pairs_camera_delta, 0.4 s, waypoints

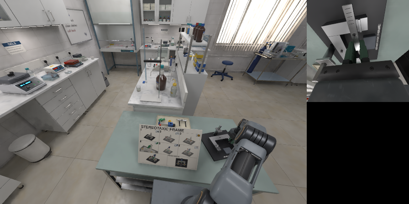R 611 301 791, 1 77 63, 19 62 -76, 13. Base. Camera 830, 0 -77 -63

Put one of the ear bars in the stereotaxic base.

position x=+0 y=+15 z=+10 rotation rx=+2.9 ry=+0.0 rz=+0.5 grip=-13 | base forward=+0 left=+0 turn_left=+0.0
